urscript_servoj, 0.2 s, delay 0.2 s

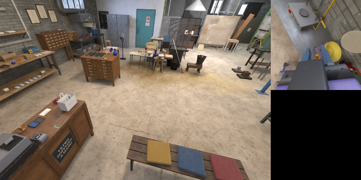R joints 18 -1 4 34 -27 1 -22, 502 -134 1377, 68 -15 -71, 29 -85 45, 38. Torso joints 307. Base. Camera 118 927 2071, -65 49 -58, 58 81 3
servoj([0.3176, -0.0181, 0.0674, 0.5930, -0.4716, 0.0196, -0.3897])
rq_move(153)
set_torso([0.307])
set_base([0.000, 0.000, 0.0000])

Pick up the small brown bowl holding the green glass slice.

servoj([0.3147, -0.0187, 0.0662, 0.5935, -0.4699, 0.0193, -0.3880])
set_base([0.001, 0.001, 0.0391])
